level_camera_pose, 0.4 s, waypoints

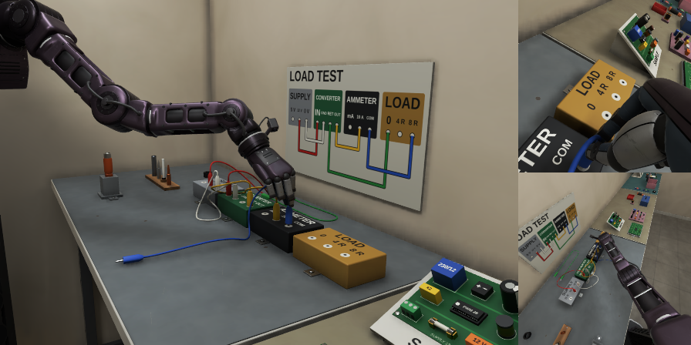R 60 239 828, 26 95 16, 53 0 -85, 0, tips 13 33 105, 14 44 106, 6 37 60, -8 33 54, -18 33 48. Base. Camera 337, 0 21 98, 100 0 0
R515560457526595516553500415000t500500500i500500500m500500500r500500500l500500500 B500500500

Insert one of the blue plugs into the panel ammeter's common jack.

R515562457t502523489i505476488m500500495r500500497l501500497
